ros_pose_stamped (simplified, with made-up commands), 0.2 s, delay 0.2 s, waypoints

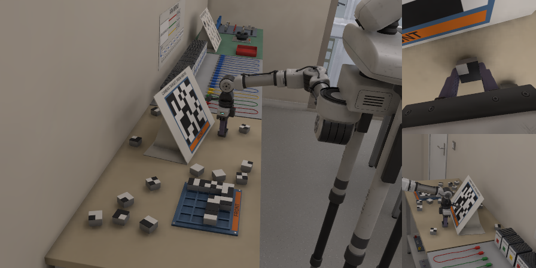R 601 -433 30, -1 0 -100, -16 -99 0, 40. Base. Camera 546 1118 818, 9 -88 -47, -99 -14 7
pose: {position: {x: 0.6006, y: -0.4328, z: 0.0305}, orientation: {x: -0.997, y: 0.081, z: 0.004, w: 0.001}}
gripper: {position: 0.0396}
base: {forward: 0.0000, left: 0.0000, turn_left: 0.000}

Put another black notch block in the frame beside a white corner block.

pose: {position: {x: 0.6009, y: -0.3621, z: 0.0705}, orientation: {x: -0.997, y: 0.081, z: 0.002, w: 0.000}}
gripper: {position: 0.0013}
base: {forward: 0.0002, left: -0.0001, turn_left: 0.000}
